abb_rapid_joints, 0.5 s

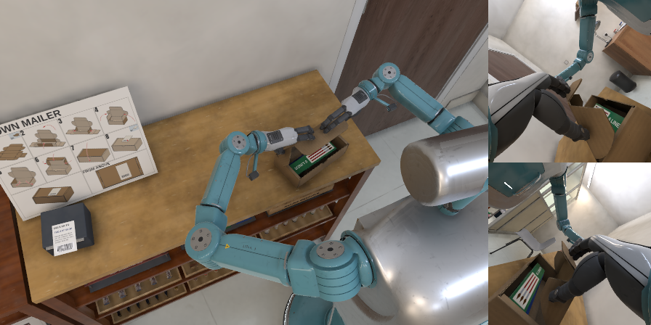R joints 57 27 -40 77 117 -79 -83, 499 -55 944, -3 61 -79, -30 75 59, 86, tips 16 -3 125, 20 98 125, 4 97 126. L joints 60 45 -57 95 129 -54 -81, 484 78 944, 10 -60 -79, 14 80 -59, 86, tips 15 3 124, 20 -98 125, 4 -97 125. Torso joints 266. Base. Camera -40 516 1964, 45 -23 -87, -40 -91 3
T_ROB_R: MoveAbsJ [56.9,26.9,-40.1,77.3,117.3,-78.6,-82.6], vmax, fine, tool0;
T_ROB_R: g_MoveTo 85.7;
T_ROB_R: Set_thumb [16.1,-3.1,124.6];
T_ROB_R: Set_index [20.2,98.4,124.8];
T_ROB_R: Set_middle [4.1,96.8,125.6];
T_ROB_L: MoveAbsJ [59.7,45.2,-56.7,94.6,129.3,-53.6,-81.3], vmax, fine, tool0;
T_ROB_L: g_MoveTo 85.9;
T_ROB_L: Set_thumb [14.7,3.3,124.2];
T_ROB_L: Set_index [20.4,-98.1,124.9];
T_ROB_L: Set_middle [4.3,-97.1,125.1];
Set_torso [265.9];
Set_base [0.0,0.0,0.0];

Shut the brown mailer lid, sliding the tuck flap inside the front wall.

T_ROB_R: MoveAbsJ [54.8,27.5,-41.3,79.6,114.4,-81.4,-91.5], vmax, fine, tool0;
T_ROB_R: g_MoveTo 81.1;
T_ROB_R: Set_thumb [15.0,1.7,125.8];
T_ROB_R: Set_index [21.1,93.1,126.5];
T_ROB_R: Set_middle [4.5,98.3,125.9];
T_ROB_L: MoveAbsJ [57.1,45.2,-57.2,96.3,125.6,-55.9,-89.3], vmax, fine, tool0;
T_ROB_L: g_MoveTo 74.9;
T_ROB_L: Set_thumb [16.7,-0.6,124.8];
T_ROB_L: Set_index [21.6,-95.6,125.9];
T_ROB_L: Set_middle [4.6,-95.3,125.3];
Set_base [-0.1,0.0,0.0];
